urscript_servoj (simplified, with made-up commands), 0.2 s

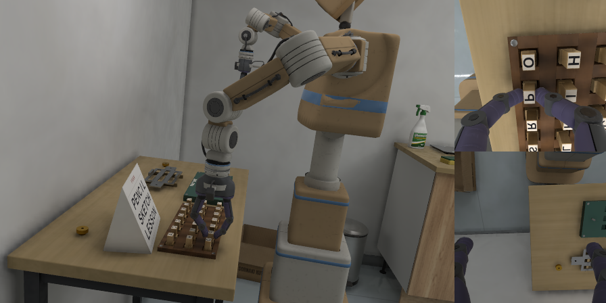R joints 120 28 -101 111 -83 25 82, 354 -205 307, 0 0 -100, 0 100 0, 126, tips 0 -74 146, 0 74 147. L joints 85 70 -122 88 -53 -1 -67, 305 520 36, 0 0 -100, 100 7 0, 9, tips 0 12 146, 0 -13 147. Torso joints 634. Base. Camera 170 1370 443, 13 -96 -23, -98 -16 11
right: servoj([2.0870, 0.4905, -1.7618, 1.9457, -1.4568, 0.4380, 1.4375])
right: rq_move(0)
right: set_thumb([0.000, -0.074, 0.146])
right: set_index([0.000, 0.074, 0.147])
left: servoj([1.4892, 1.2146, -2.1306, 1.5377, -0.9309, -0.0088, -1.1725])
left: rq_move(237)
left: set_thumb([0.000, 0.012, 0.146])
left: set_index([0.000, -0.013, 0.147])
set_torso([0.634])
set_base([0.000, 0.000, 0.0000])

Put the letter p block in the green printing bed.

right: servoj([2.0872, 0.4913, -1.7616, 1.9467, -1.4568, 0.4379, 1.4379])
left: servoj([1.5628, 1.2509, -2.1048, 1.6013, -1.0256, -0.0187, -1.1547])
left: rq_move(255)
left: set_thumb([0.000, 0.008, 0.144])
left: set_index([0.000, -0.007, 0.144])
set_base([0.000, 0.000, -0.0002])
